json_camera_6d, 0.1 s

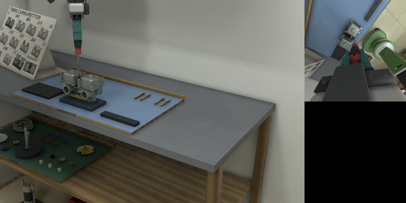R -277 -244 1582, -3 92 39, 21 39 -90, 31. Base. Camera 705, 2 -92 -39
{"arm": {"position": [-0.277, -0.244, 1.582], "rotation": [0.978, -0.057, 0.200, 0.207, 0.387, -0.898], "gripper": 0.031}, "base": [0.000, 0.000, 0.000]}

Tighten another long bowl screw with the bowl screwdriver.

{"arm": {"position": [-0.277, -0.242, 1.582], "rotation": [0.950, 0.146, -0.275, -0.310, 0.365, -0.878], "gripper": 0.022}, "base": [0.000, 0.000, 0.000]}
